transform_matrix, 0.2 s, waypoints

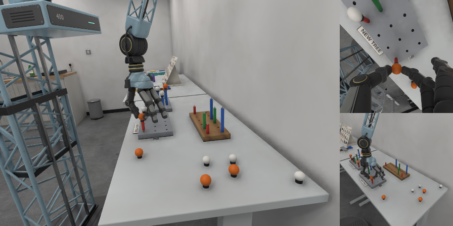R 384 27 105, 0 -8 -100, 91 -41 3, 20, tips 0 -22 174, 30 98 175, 0 21 176, -30 94 176. Camera 635 -721 364, -16 93 -32, 99 14 -8
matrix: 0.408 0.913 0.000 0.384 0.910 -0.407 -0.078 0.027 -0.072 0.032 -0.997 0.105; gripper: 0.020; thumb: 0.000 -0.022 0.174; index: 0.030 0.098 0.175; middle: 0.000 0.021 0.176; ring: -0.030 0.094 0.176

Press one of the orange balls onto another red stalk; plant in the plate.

matrix: 0.409 0.913 -0.001 0.384 0.910 -0.408 -0.078 0.028 -0.072 0.031 -0.997 0.098; gripper: 0.005; thumb: 0.000 0.013 0.155; middle: 0.000 -0.031 0.143
